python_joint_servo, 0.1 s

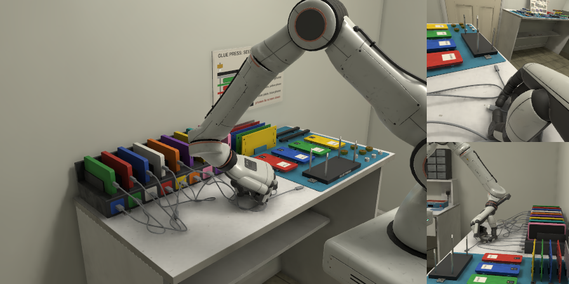R joints -25 42 101 -63 83 161, 576 46 -2, 34 -27 -90, -59 -80 2, 0, tips 24 53 154, 26 80 157, 9 62 95, -14 58 85, -30 58 77. Torso joints 518. Base. Camera -288 748 572, 79 -51 -34, -55 -84 -2
arm.servo_j([-0.441, 0.729, 1.763, -1.102, 1.454, 2.809])
arm.gripper.move(0.000)
arm.move_thumb(0.024, 0.053, 0.154)
arm.move_index(0.026, 0.080, 0.157)
arm.move_middle(0.009, 0.062, 0.095)
arm.move_ring(-0.014, 0.058, 0.085)
arm.move_little(-0.030, 0.058, 0.077)
torso.move(0.518)
base.move(0.000, 0.000, 0.000)

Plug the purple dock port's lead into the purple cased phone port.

arm.servo_j([-0.441, 0.731, 1.761, -1.102, 1.455, 2.808])
arm.move_thumb(0.025, 0.060, 0.151)
arm.move_index(0.028, 0.072, 0.153)
arm.move_middle(0.009, 0.062, 0.091)
arm.move_ring(-0.014, 0.059, 0.081)
arm.move_little(-0.030, 0.059, 0.074)
